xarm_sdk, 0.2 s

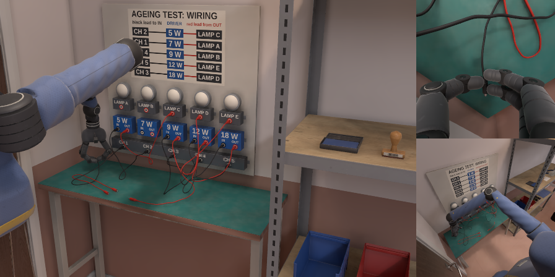R 835 159 44, 7 6 -100, -68 74 0, 1, tips 0 -14 158, 15 5 159, -15 13 160. Base. Camera -706 -1167 817, 86 41 -32, 43 -90 0
arm.set_servo_cartesian([835.3, 158.8, 44.3, -179.8, 5.2, -137.5])
arm.set_gripper_position(6)
arm.move_thumb(0.0, -14.2, 157.7)
arm.move_index(15.2, 5.4, 159.2)
arm.move_middle(-15.2, 13.2, 159.9)
base.move(0.0, 0.0, 0.0)

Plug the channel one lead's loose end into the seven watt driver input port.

arm.set_servo_cartesian([836.2, 159.5, 45.8, -179.9, 5.0, -137.4])
arm.set_gripper_position(0)
arm.move_thumb(0.0, -6.3, 153.5)
arm.move_index(15.2, -0.7, 155.9)
arm.move_middle(-15.2, 6.2, 156.5)
